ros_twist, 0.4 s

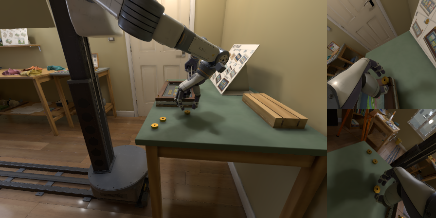R 434 -316 836, 0 0 -100, -100 4 0, 32, tips 15 23 124, 24 70 125, 6 70 125, -10 40 66, -21 39 59. L 555 96 878, 0 0 -100, 13 -99 0, 33, tips 15 -22 124, 24 -71 126, 6 -71 125, -10 -41 66, -21 -39 60. Base. Camera 303 -887 1078, 4 92 -40, 100 -6 -3

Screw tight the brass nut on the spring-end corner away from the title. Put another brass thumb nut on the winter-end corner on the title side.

right_twist: {linear: {x: 0.000, y: 0.002, z: -0.041}, angular: {x: 0.00, y: 0.00, z: 0.00}}
right_gripper: {position: 0.032}
right_thumb: {thumb_x: 0.000, thumb_y: 0.000, thumb_z: 0.000}
right_index: {index_x: 0.000, index_y: 0.000, index_z: 0.000}
right_middle: {middle_x: 0.000, middle_y: 0.000, middle_z: 0.000}
right_ring: {ring_x: 0.000, ring_y: 0.000, ring_z: 0.000}
right_little: {little_x: 0.000, little_y: 0.000, little_z: 0.000}
left_twist: {linear: {x: -0.001, y: 0.000, z: -0.029}, angular: {x: 0.00, y: 0.00, z: 0.00}}
left_gripper: {position: 0.033}
left_thumb: {thumb_x: 0.000, thumb_y: 0.000, thumb_z: 0.000}
left_index: {index_x: 0.000, index_y: 0.000, index_z: 0.000}
left_middle: {middle_x: 0.000, middle_y: 0.000, middle_z: 0.000}
left_ring: {ring_x: 0.000, ring_y: 0.000, ring_z: 0.000}
left_little: {little_x: 0.000, little_y: 0.000, little_z: 0.000}
cmd_vel: {linear: {x: 0.000, y: 0.000}, angular: {z: 0.000}}
